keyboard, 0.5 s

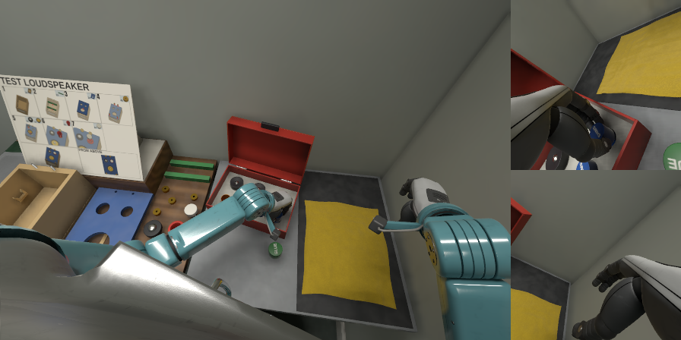R 312 436 229, 13 97 22, 48 -25 84, 65, tips 15 7 124, 21 87 126, 4 87 125. L 73 667 328, 0 100 0, -71 -1 -71, 21, tips 15 -29 124, 21 -64 125, 4 -64 125. Base. Head 24 53. Camera 719, 0 79 61, 100 0 0

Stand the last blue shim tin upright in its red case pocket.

L> f12 x15
